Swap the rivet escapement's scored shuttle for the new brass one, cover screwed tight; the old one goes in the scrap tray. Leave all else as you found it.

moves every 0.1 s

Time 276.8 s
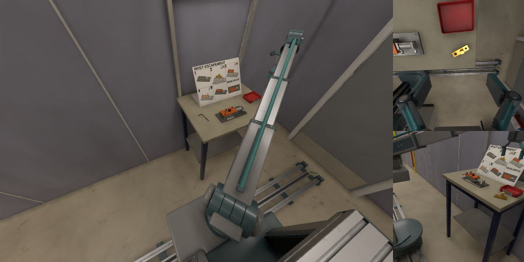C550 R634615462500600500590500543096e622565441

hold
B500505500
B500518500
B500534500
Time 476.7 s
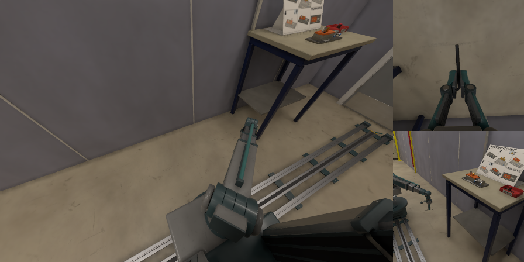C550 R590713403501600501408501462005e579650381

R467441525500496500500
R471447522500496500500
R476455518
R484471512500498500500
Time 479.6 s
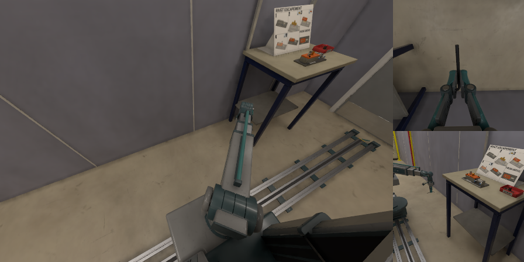C550 R577690413501600501410501457005e568632389

R500474500e500474500
R500473500e500473500
R500473500e500473500
R500473500e500473500
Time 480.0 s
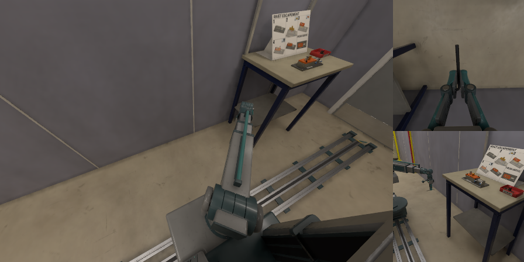C550 R577690410501600501410501457005e568632386

R500474500e500473500
R500472500e500472500
R500472500e500472500
R500472500e500472500
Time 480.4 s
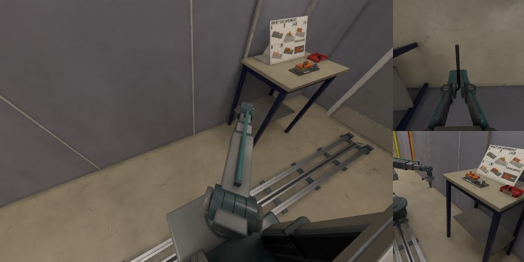C549 R580688412501600501409501458005e571631388

R500472500e500472500
R500473500e500473500
R500473500e500473500
R500474500e500474500
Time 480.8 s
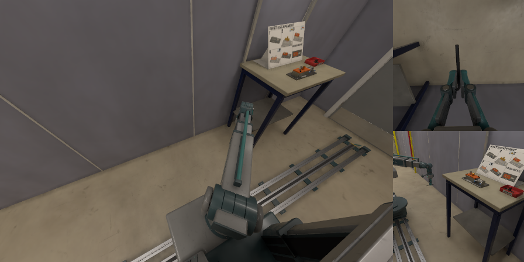C551 R580690409501600501410501456005e571632385

R500474500e500474500
R500475500e500474500
R500472500e500472500
R500471500e500471500
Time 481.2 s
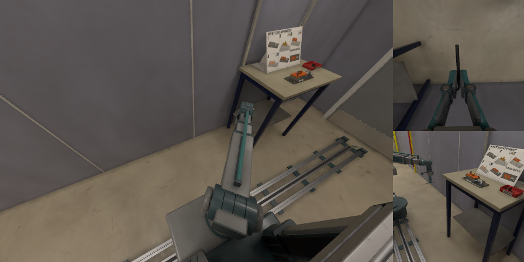C550 R576692408501600501410501456005e567634384

R500470500e499470499
R500470500e500470500
R500470500e500470500
R500471500e500471500
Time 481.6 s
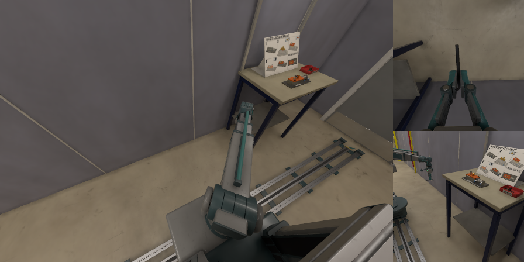C550 R580688411501600501410501457005e571631387

R500472500e500472500
R500472500e500472500
R500472500e500472500
R500472500e500472500
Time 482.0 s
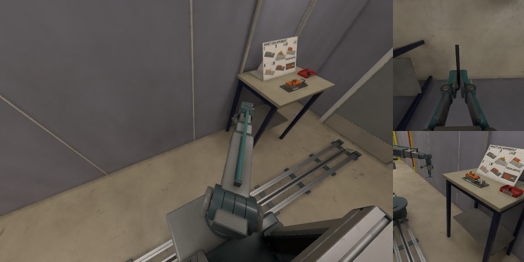C551 R583690405501600500409501458005e573632381

R500473500e500473500
R500475500e500475500
R500479500e500478500
R500483500e500482500
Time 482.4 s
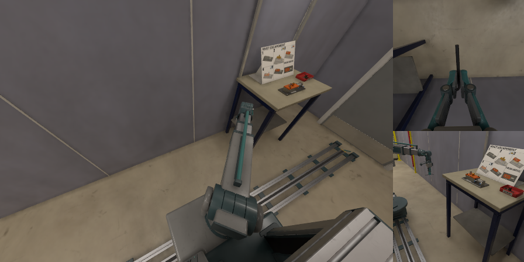C550 R579691409501600500410501457005e570633385

R500487500e500486500
R500491500
hold
hold
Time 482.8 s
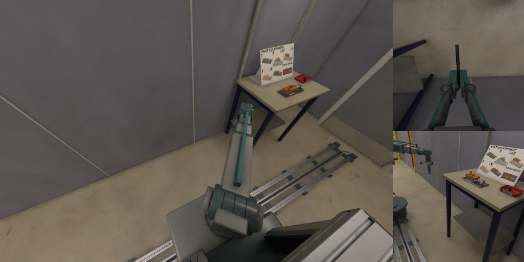C551 R575694409501600501410501457005e565635385

hold
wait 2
R500497500e500497500
R500491500e500491500
R500483500e500483500
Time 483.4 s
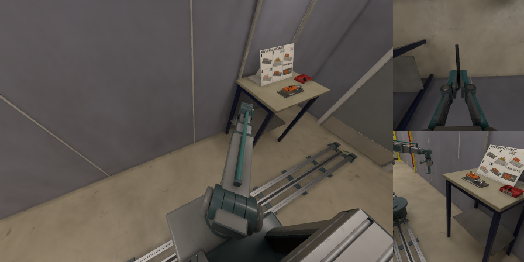C551 R575693409501600500410501457005e565635385

R500474500e499475499
R500467500e500468500
R500466500e500467500
R500468500e500469500
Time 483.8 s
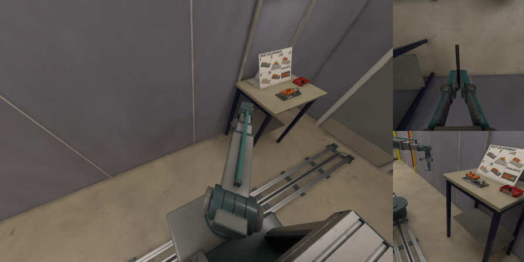C550 R580687407501600501409501458005e571629383

R500474500e500474500
R500475500e500475500
R500474500e500474500
R500474500e500474500
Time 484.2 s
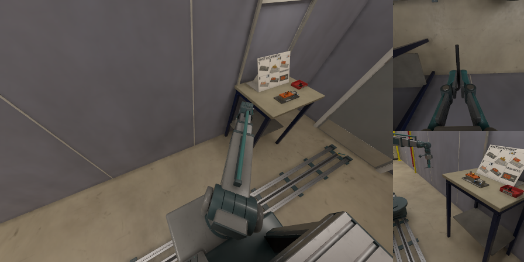C551 R576695403501600501410501457005e567636379

R500474500e500474500
R500475500e500475500
R500476500e500475500
R500473500e500473500
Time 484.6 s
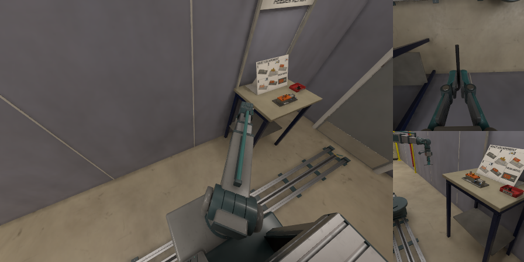C550 R578694411501600500409501458005e569636387

R500473500e500472500
R500475500e499474499
R500483500
hold
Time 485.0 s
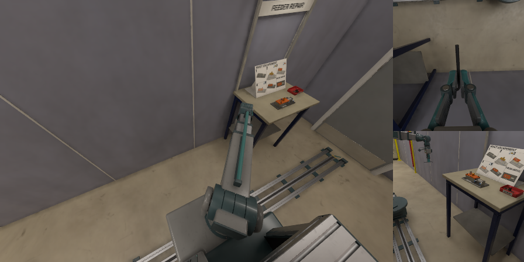C550 R578693408501600501410501457005e569634385

hold
hold
R500498500
hold
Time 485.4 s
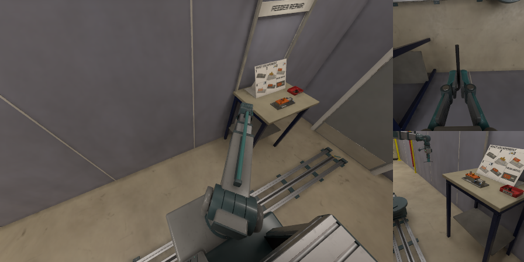C550 R578693408501600500410501457005e569634385

hold
hold
B500499500
B500494500
B500486500
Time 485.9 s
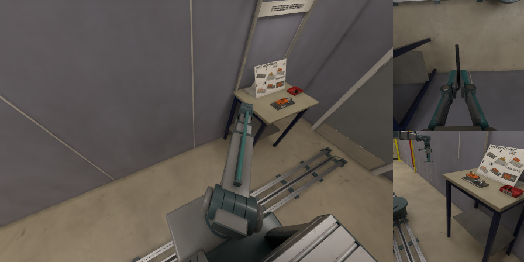C550 R579693409501600501410501457005e569634385

B500477500
B500469500
B500461500
B500454501
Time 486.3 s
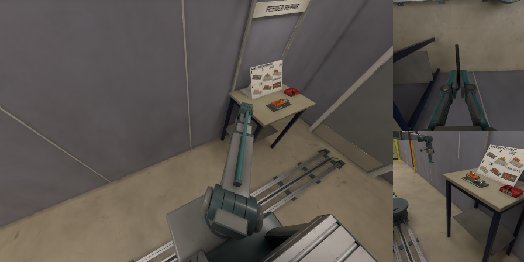C550 R583692412501600501410501457005e572633387

B500448501
B501443500
B501439500
B500435501
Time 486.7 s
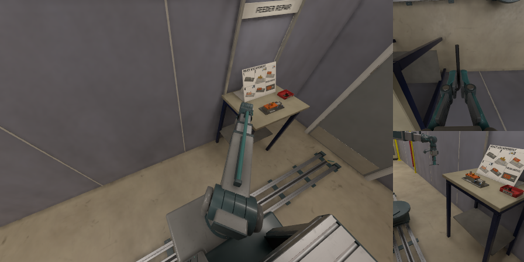C550 R576697407501600500410501457005e567638383

B500432501
R500500500 B500431500
B500430500
B500430501
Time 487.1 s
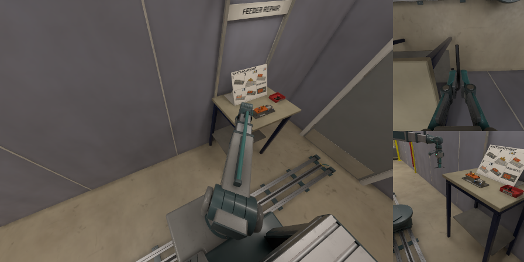C550 R581690410501600500410501457005e572631386

B500431501
B500434500
B500437500
B500442501
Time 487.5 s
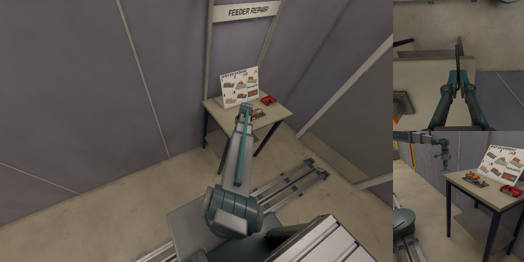C550 R581691403501600500410501456005e572632379

B500447501
B500453500
B500459500
B500466500
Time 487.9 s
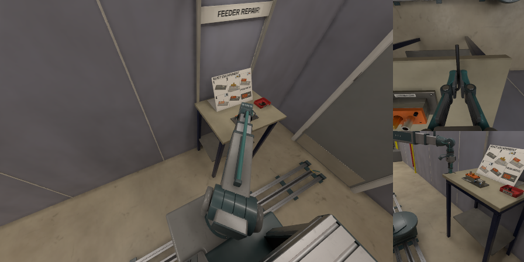C551 R581691413501600500410501457005e570632388

B500474500
B500482500
B500491500
hold
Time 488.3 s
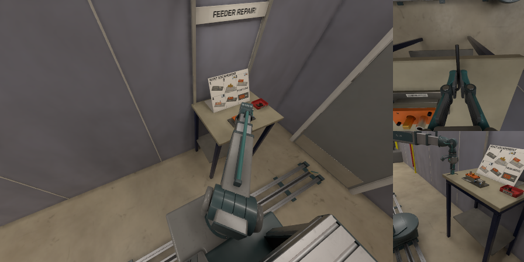C551 R574695410501600500410501457005e565635387

hold
R501510500
R504520500
R505525500
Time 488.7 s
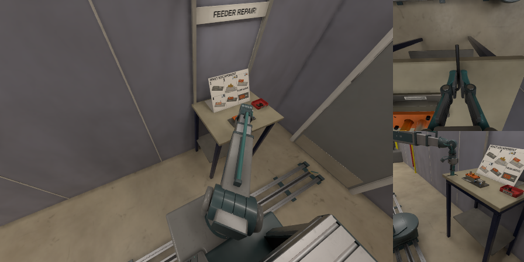C550 R578697412501600500411501455005e569636388

R504523500
R502517500
R501513500
R500509500
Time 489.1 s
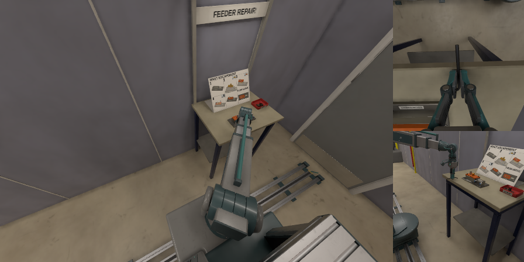C550 R579702412501600500411501455005e570642388

R500506500
hold
R500502500500500500513
hold
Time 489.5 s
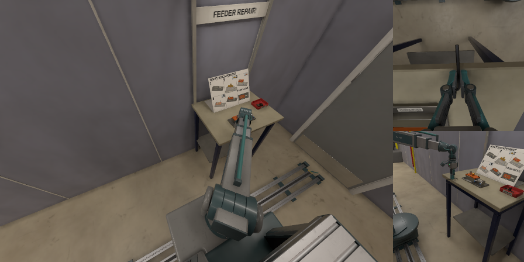C550 R579704412501600501411501455005e570643388

hold
hold
hold
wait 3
R500492497501501495500
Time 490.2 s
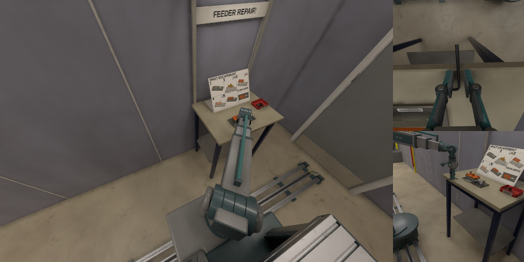C550 R579704412501600501411501455019e570643388

R500486493504502488500
R499488484510502474500
R499494478516501463500
R501502479517499465500
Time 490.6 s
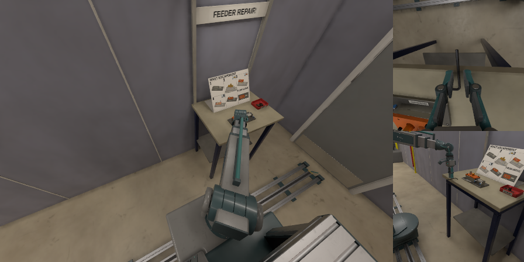C550 R579701409518598506411518458019e559642380

R503508486515497473500
R507513495510497484500
R508516501505498492481
R506513502
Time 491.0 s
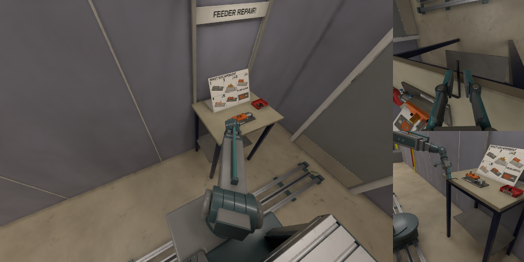C550 R581704405544587521422549461019e551649369

hold
hold
R501501500
hold
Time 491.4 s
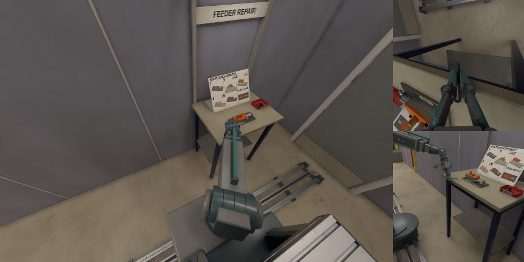C550 R582706405545586522423550461004e551650369

hold
hold
hold
hold
R500486500
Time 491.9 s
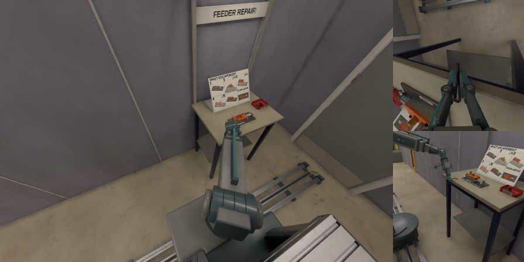C550 R582706405545586522423550461003e551650369

R500470500
R500455500500499500500
R500450501499497500500
R499457502497491500500
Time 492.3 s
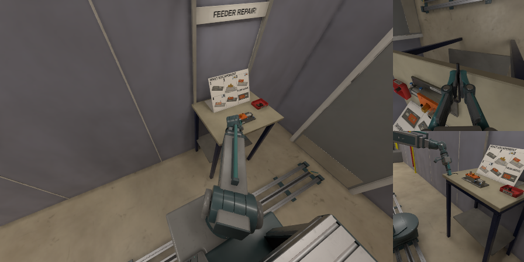C550 R582693406545587522423550460003e551641369

R498467504494483500500
R497478507491472500500
R496485510488461500500
R495490512487452499500
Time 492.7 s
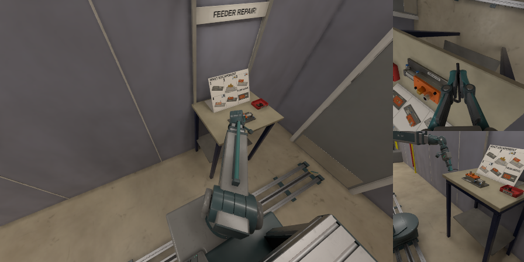C550 R581685408537589526441544433003e553633369

R495494513487447498500
R494496514489445496500
R494497514491444495500
R494497515494443494500
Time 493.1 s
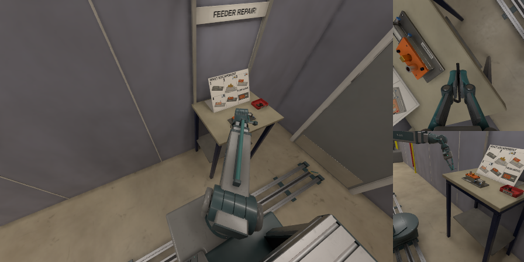C550 R579684412522592533492535407003e558630369

R494497514496443492500
R494497514499443491500
R494497514501444489500
R495497515504444487500
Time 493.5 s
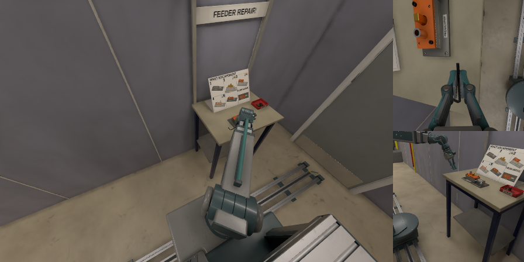C550 R577683417508591541551532420003e563630370

R494497515506444486500
R494497515508445484500
R494497514510446482500
R494497514512447480500
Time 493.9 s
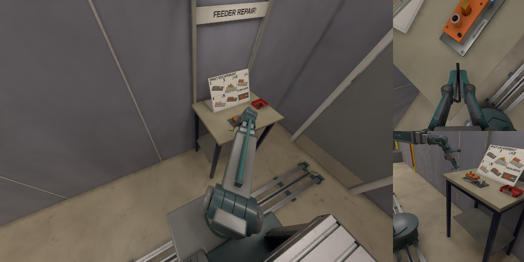C550 R575682421496586550592524468003e568631369

R495496514514449479500
R495496515516450477500
R495496515517451475500
R494496515519453473500
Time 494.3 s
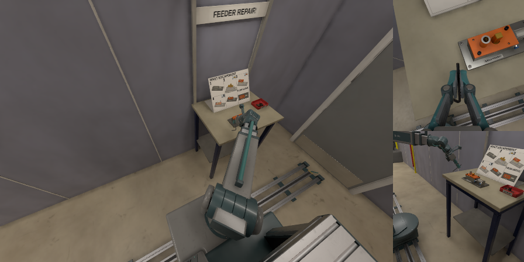C550 R573681426485579560597500524003e571633369

R494496515521455471500
R494496515522457469500
R495496515523458467500
R495496515523460465500
